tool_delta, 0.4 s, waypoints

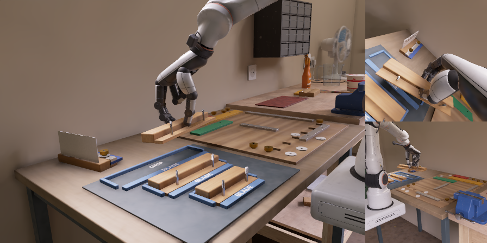R -20 200 845, 6 100 -5, -86 8 51, 33, tips 22 39 177, 34 93 178, 9 94 178, -15 60 79, -31 60 72. Camera 317, -1 24 97, 100 4 0

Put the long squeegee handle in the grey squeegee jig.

R579521519501500521485t504538486i497482494m499482492r500500500l501500501
